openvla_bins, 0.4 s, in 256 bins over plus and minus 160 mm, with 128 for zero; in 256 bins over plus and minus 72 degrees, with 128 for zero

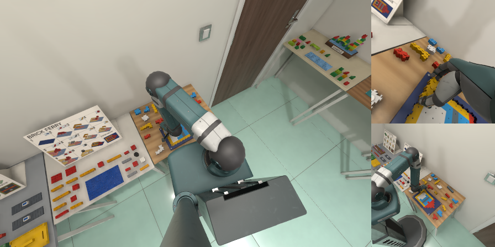R -158 60 1026, -12 47 87, -55 -76 34, 60, tips 17 7 124, 22 83 126, 4 82 125. Base. Camera 994, 0 -42 -91

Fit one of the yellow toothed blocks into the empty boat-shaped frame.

128 130 131 128 128 128 120 128 128 128 128 128 128 128 128 128 128 128 128
